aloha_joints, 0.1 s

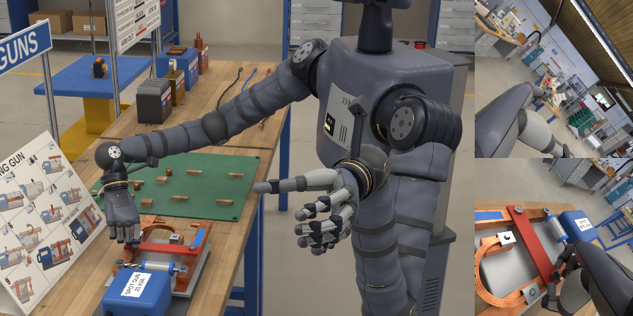R joints 43 32 -40 70 83 -82 -76, 556 -201 56, 1 0 -100, -6 100 0, 15, tips 18 26 106, 17 68 108, 6 44 74, -10 40 66, -22 40 60. L joints 21 21 31 141 -6 -74 94, 462 488 501, 100 8 4, 8 -99 -11, 96, tips 15 12 123, 21 -106 124, 4 -106 125, -13 -107 122, -28 -104 102. Torso joints 774. Base. Camera 737 1124 872, -30 -86 -41, -95 33 -1
[0.358, 0.369, 0.533, 2.454, -0.104, -1.299, 1.639, 1.00, 0.015, 0.012, 0.123, 0.021, -0.106, 0.124, 0.004, -0.106, 0.125, -0.013, -0.107, 0.122, -0.028, -0.104, 0.102, 0.759, 0.566, -0.705, 1.217, 1.455, -1.439, -1.330, 0.16, 0.018, 0.026, 0.106, 0.017, 0.068, 0.108, 0.006, 0.044, 0.074, -0.010, 0.040, 0.066, -0.022, 0.040, 0.060, 0.774, 0.000, 0.000, 0.000]

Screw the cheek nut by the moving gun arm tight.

[0.358, 0.370, 0.534, 2.455, -0.103, -1.299, 1.639, 1.00, 0.015, 0.012, 0.123, 0.021, -0.106, 0.124, 0.004, -0.106, 0.125, -0.013, -0.107, 0.122, -0.028, -0.104, 0.102, 0.905, 0.456, -0.804, 0.971, 1.490, -1.682, -1.760, 0.16, 0.018, 0.026, 0.106, 0.017, 0.068, 0.108, 0.006, 0.044, 0.074, -0.010, 0.040, 0.066, -0.022, 0.040, 0.060, 0.774, 0.000, 0.000, 0.000]
